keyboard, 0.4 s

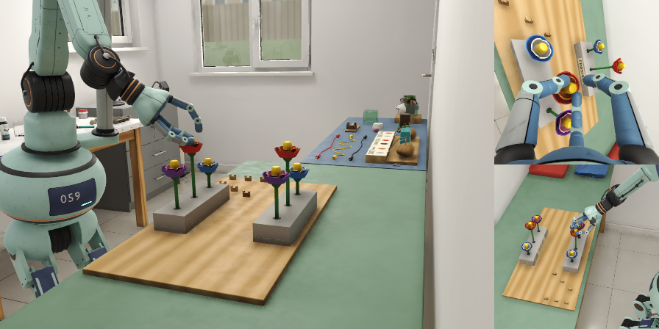R -138 198 1081, 76 64 10, 42 -38 -82, 26, tips 0 -21 147, 18 10 147, -18 11 147. Base. Camera 406, -1 25 97, 100 3 0

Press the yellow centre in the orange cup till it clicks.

> a1 f3
